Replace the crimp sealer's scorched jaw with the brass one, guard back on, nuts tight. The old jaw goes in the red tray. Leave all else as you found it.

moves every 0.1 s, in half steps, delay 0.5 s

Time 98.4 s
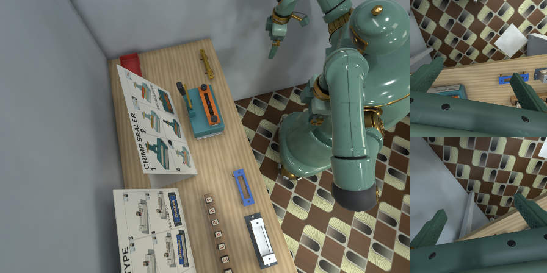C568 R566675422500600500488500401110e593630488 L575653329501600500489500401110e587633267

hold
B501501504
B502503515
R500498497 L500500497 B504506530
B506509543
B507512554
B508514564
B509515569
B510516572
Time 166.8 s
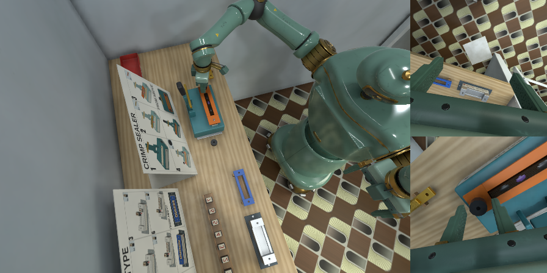C568 R495696387500600500489500401042e544643439 L603653269501600500538500408110e644633221

R501498499499614501500
R501500501501614501500
R500500500501612501500e500502500
R500500500500612503500
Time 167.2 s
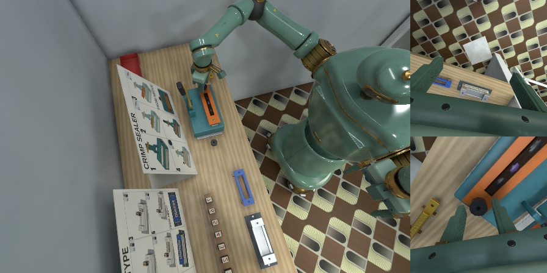C568 R495696387500600501446501416042e544644440 L603653269501600500538500408110e644633221

R503498500500612503500
R503500500499612501500
R500500500499612501500
R500500500500612500500
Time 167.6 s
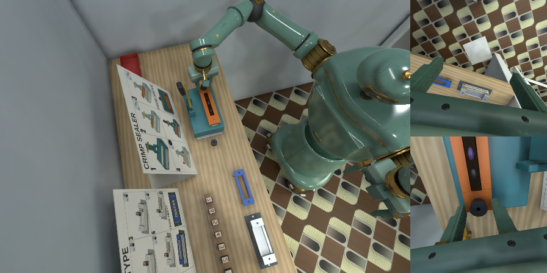C568 R495696387500600500401500486042e543646440 L603653269501600500538500408110e644633221

R501498501500612500500
R503498500501612501500
R501500501501614501500
R500500500500614503500
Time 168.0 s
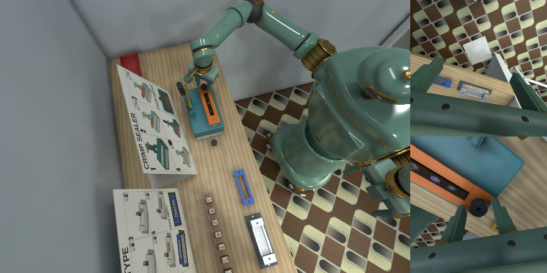C568 R495696387500600500424500565042e543648440 L603653269501600500538500408110e644633221

R500498500500612503500
R503498500500612500500e499502499
R503500500500612500500
R500500500499612501500
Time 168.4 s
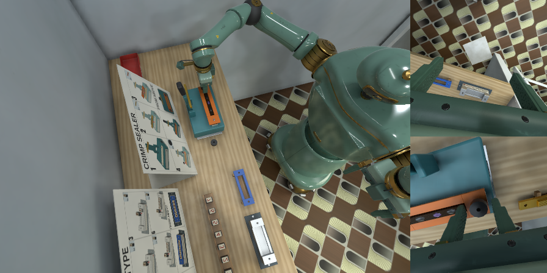C568 R495696387500600500500500600042e542651440 L603653269501600500538500408110e644633221

R500500500499612501500
R501500501500606500500
R503498500500566500500
R501498499500522500500
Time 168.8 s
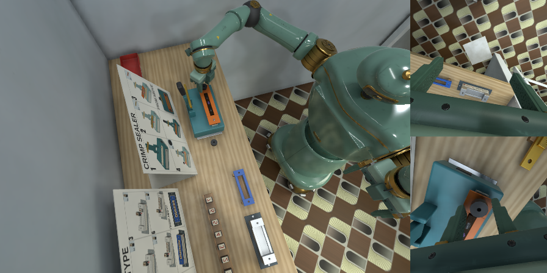C568 R495696387500600500575500566042e542652440 L603653269501600500538500408110e644633221

hold
hold
R501500501500498500460
R501498501500500500460
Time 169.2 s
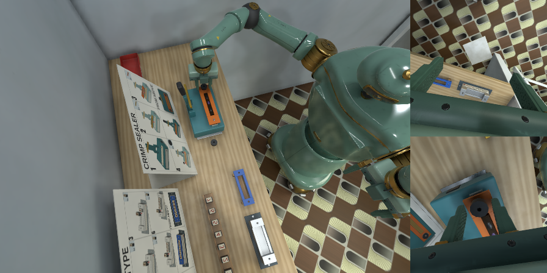C568 R495697387500600500600500499042e542655441 L603653269501600500538500408110e644633221

R501498501500500500473
hold
R500498500500492500500
R500498500500456500500
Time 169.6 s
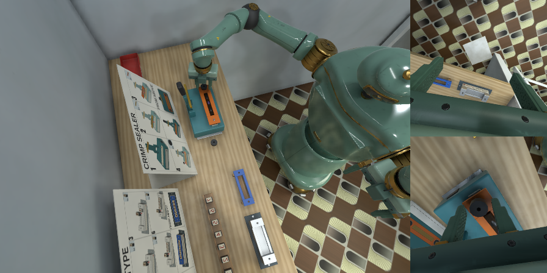C568 R495697387500600500599500489042e542655440 L603653269501600500538500408110e644633221

R500498500500416500500
R501498501500396500500
R501498501500392500500
R499496501501392499500
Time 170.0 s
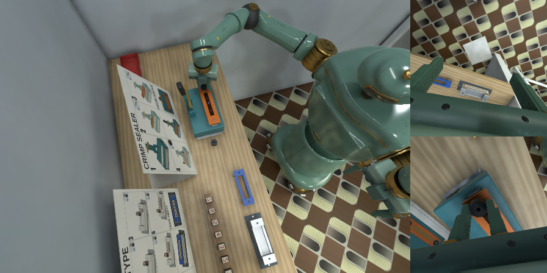C568 R495697387500600500599500490026e542655440 L603653269501600500538500408110e644633221

R499496501501394499500
R499496501500394500500
R499496501500392500500
R499496501501394499500
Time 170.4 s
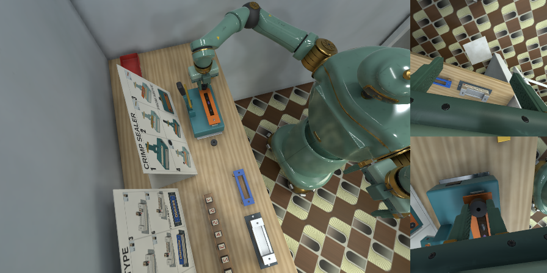C568 R495697387500600500591500541026e542654441 L603653269501600500538500408110e644633221

R500496500501394499500
R500494500500394500500
R500494500500394500500
R500494500500392500500
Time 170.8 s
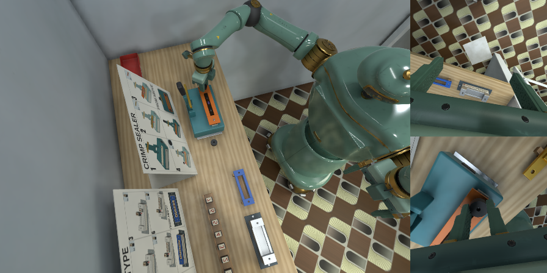C568 R495697387500600500523500597026e543651441 L603653269501600500538500408110e644633221

R500494500500392500500e504482496 Le499500501
R500494500501392499500
R500494500501394499500
R500494500500394500500
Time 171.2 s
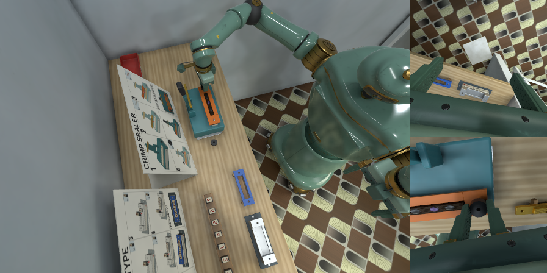C568 R495697387500600500446500584026e543649441 L603653269501600500538500408110e644633221

R500492500499394499500
R500492500500392497500
R501492499501392499500
R501492499500394500500
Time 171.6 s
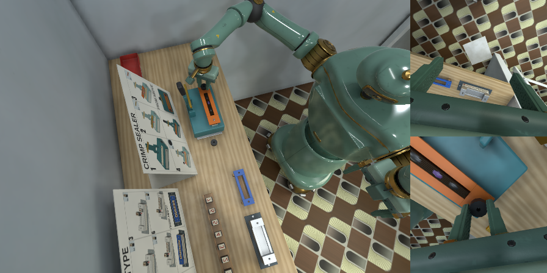C568 R495697387500600500402500518026e544646440 L603653269501600500538500408110e644633221

R501494501500402497500
R501498501500438497500
R500500500500478500500
hold
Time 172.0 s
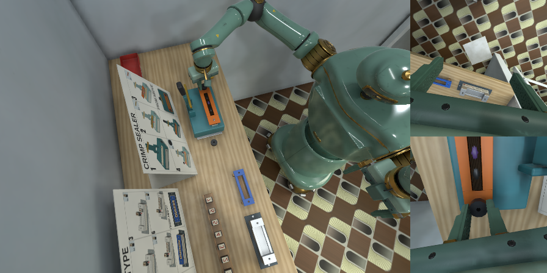C568 R495696387500600500414500450026e544645440 L603653269501600500538500408110e644633221

hold
R501482501
R500468503500506500500
R492474512500538500500
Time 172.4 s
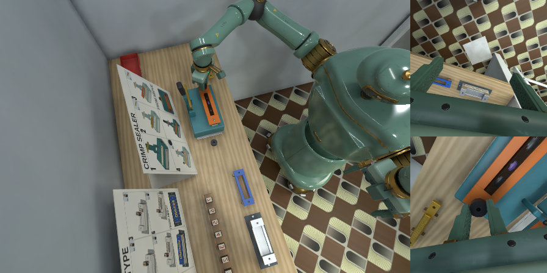C568 R495696387500600500464500407026e544644440 L603653269501600500538500408110e644633221

R483490526500574500500
R477498534500594500500
R476498538501600501500
R476500536501600501500
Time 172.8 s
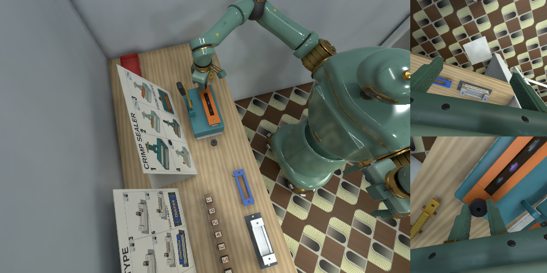C568 R495693387500600500464500407026e545642439 L603653269501600500538500408110e644633221

R476510536501600501500
R477530534501596501500
R480552532500586503500e498526513
R488574519500554503500
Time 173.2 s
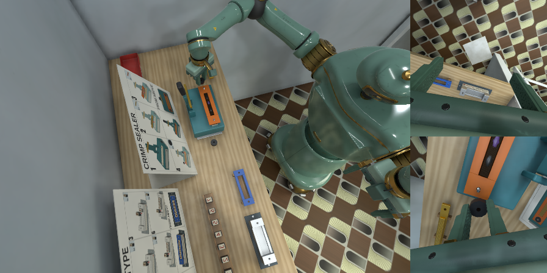C568 R491691393501600500419500441026e545644440 L603653269501600500538500408110e644633221

R497586508499522501500
R501576501
R503556500
R501534499
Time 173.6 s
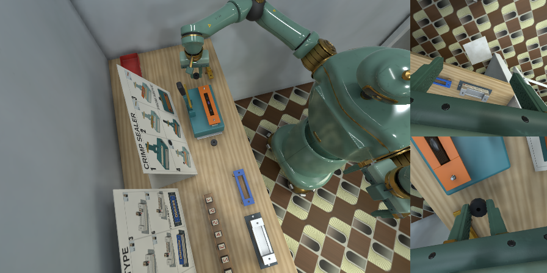C568 R486696401501600500401501511026e544648442 L603653269501600500538500408110e644633221

R501520499
R503508500
hold
R501502501
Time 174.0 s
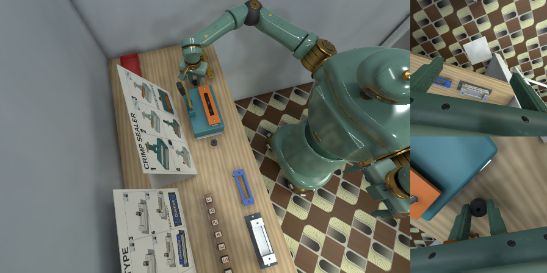C568 R484713403500600500404500528026e544655444 L603653269501600500538500408110e644633221

hold
R501502501501500499515
R501502501500500500512
hold
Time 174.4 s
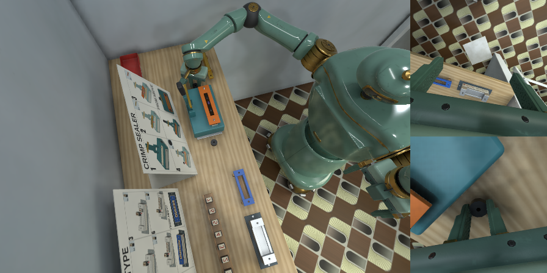C568 R484716403500600500404500528026e543656444 L603653269501600500538500408110e644633221

hold
R500496500500498500500
R500482500500496500500
R500464500501494501500
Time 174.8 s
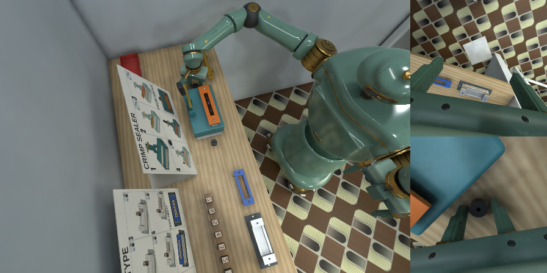C568 R484717403500600500404500528038e543657444 L603654269501600500538500408110e644633221

R501438499501488501500
R503418494501482499500
R511412479501478499500
R520420460500474500524
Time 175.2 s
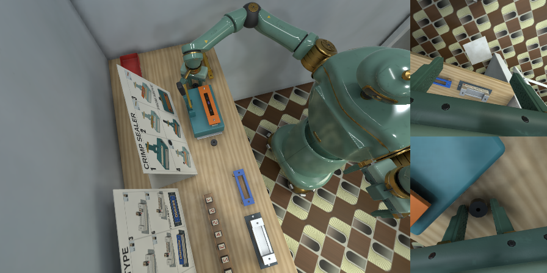C568 R484716403500600499404500527038e544656444 L603653269501600500538500408110e644633221

R530444438500472500500
R536468424500472500500
R541482414500472500500
R542488416500472497500
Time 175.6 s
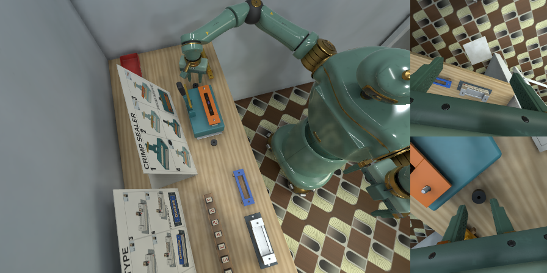C568 R485700401500600500401500514038e544649442 L603653269501600500538500408110e644633221

R539492421499474499500
R534494431499480499500
R525494450499486499500
R514496471500490500500
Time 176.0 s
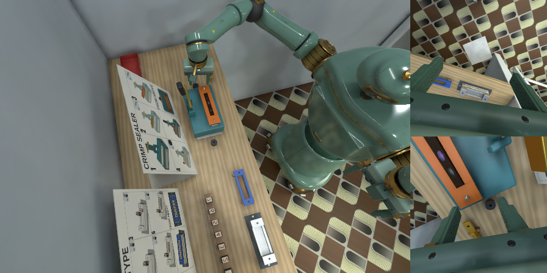C568 R492691385499600500400499493062e542644436 L603654269501600500538500408110e644633221

R508498488
hold
hold
hold
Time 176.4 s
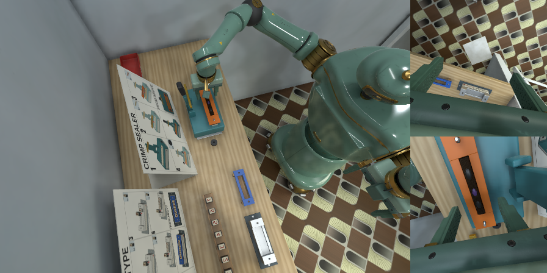C568 R499690371500600500402500478062e540642430 L603653269501600500538500408110e644633221

R501510499500500500497
R501524499500500500497
R503536500
R504540502e498512507
R501532501e498510504
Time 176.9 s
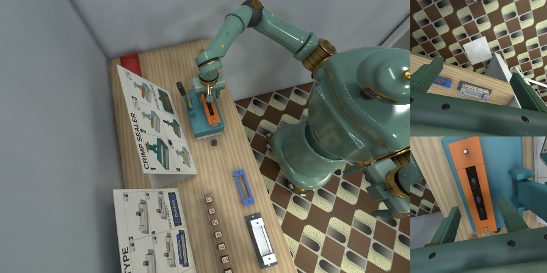C568 R500690368500600500403500475062e539641428 L603653269501600500538500408110e644633221

R501522499
hold
R501502501
hold
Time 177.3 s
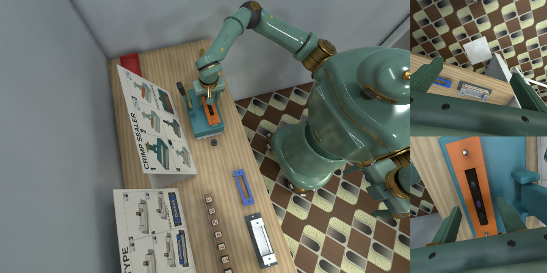C568 R500696368500600501403500475059e538644428 L603653269501600500538500408110e644633221

R501498501499500501460
R501498499500500500460
R503498500500500500460
R501498501500500500490
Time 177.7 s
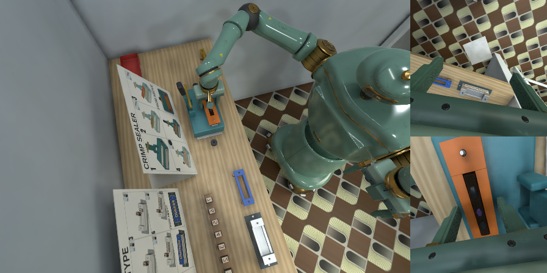C568 R500700368500600501403500475059e538646429 L603653269501600500538500408110e644633221

R501498501500500500490
R500498500500500500490
hold
hold
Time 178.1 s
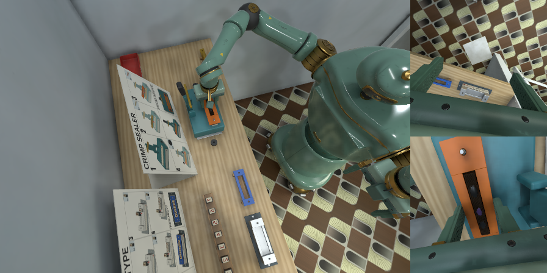C568 R500700368500600500403500475047e538646429 L603653269501600500538500408110e644633221

hold
hold
hold
R503488500
R503474500
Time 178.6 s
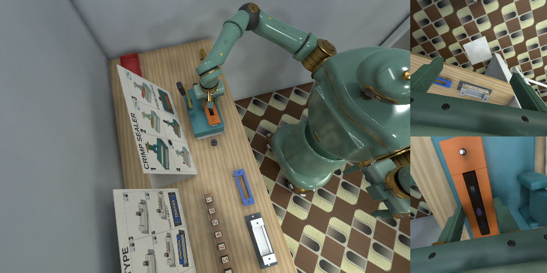C568 R500700368500600500403500475047e538646429 L603653269501600500538500408110e644633221

R500466500
R504466502
R529476508
R559488517
R581492524
R588500525
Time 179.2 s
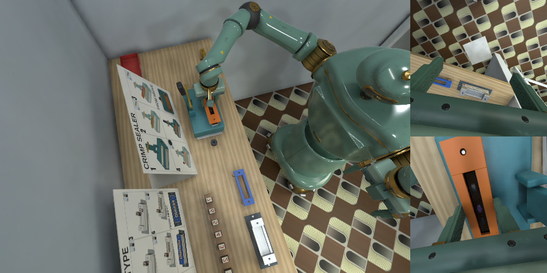C568 R500696368500600500403500475047e539644428 L603653269501600500538500408110e644633221

R570532520
R545566513
R522584507
R510584502499500499500
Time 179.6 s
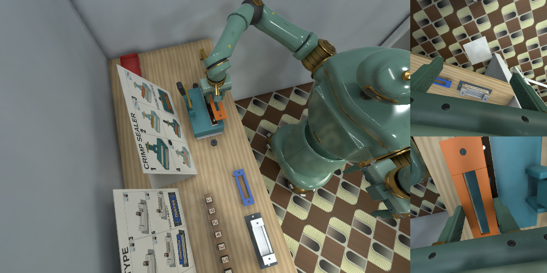C568 R509693370499600500403499475047e541643433 L603653269501600500538500408110e644633221

R503568500
R501548501
R503530500
R503518500
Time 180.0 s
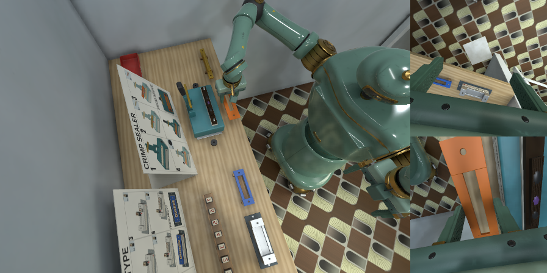C568 R521705373500600501403500475047e543649442 L603653269501600500538500408110e644633221

hold
R500500500
hold
hold
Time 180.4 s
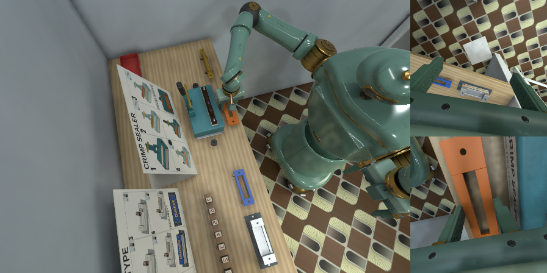C568 R522717373500600500403500475047e542655442 L603653269501600500538500408110e644633221

R501500501500500500514
R501500501500500500509
hold
hold
R501494499
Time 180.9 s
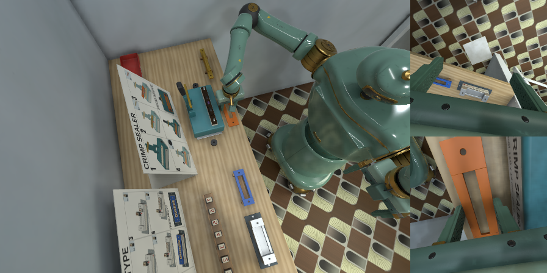C568 R522718373500600500403500475047e542655442 L603653269501600500538500408110e644633221

R500476500
R500454500
R501426501e508464500
R494404500e509452498
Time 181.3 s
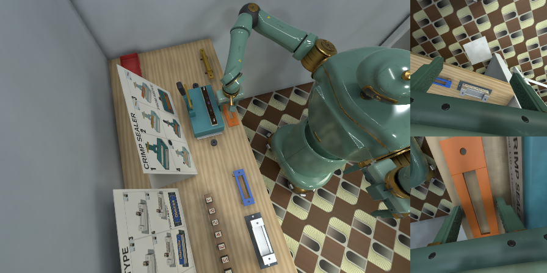C568 R522718373500600500403500475056e542656442 L603653269501600500538500408110e644633221

R472408493e504452480
R446430485500500500486
R420460478
R412490475
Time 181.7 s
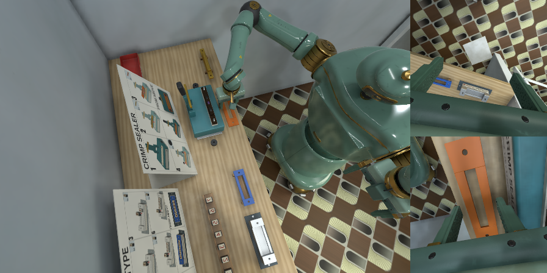C568 R522711373500600500403500475056e543654442 L603653269501600500538500408110e644633221

R432520481
R460538488
R482540495
R496534498
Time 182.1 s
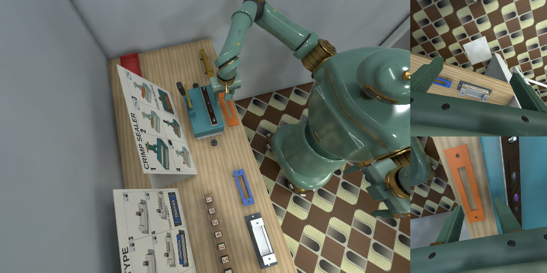C568 R511693370500600499403500475042e542643435 L603653269501600500538500408110e644633221

R500520500
hold
hold
R501498501500500500460
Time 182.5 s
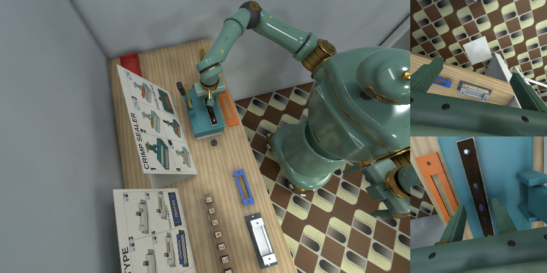C568 R500699368501600500403500475042e538645429 L603653269501600500538500408110e644633221

R501500501500500500460
R501500501500500500463
hold
hold
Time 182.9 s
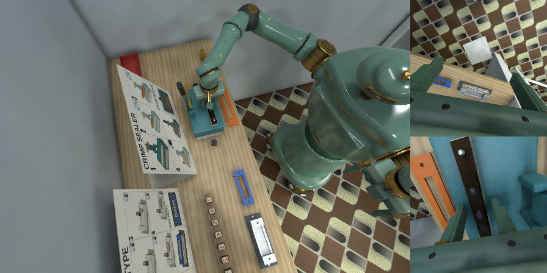C568 R500702368500600500403500475042e538647429 L603653269501600500538500408110e644633221

hold
R501490501
R501480501
R501468499
R501462499
R500460500
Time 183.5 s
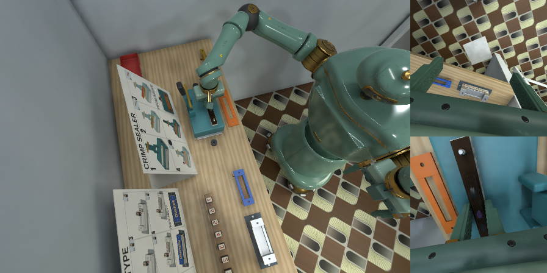C568 R500702368500600500403500475022e538647429 L603653269501600500538500408110e644633221

R498464504
R494476529
R487490560
R479494584
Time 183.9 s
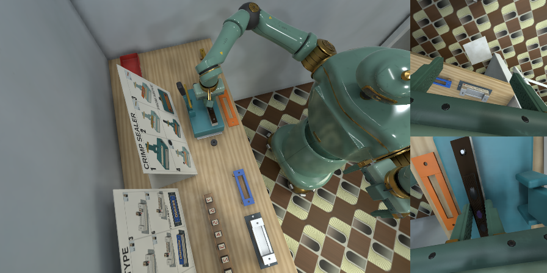C568 R500698368500600500403500475022e538645429 L603653269501600500538500408110e644633221

R474494596
R474494602503500500500
R475494604
R475492604
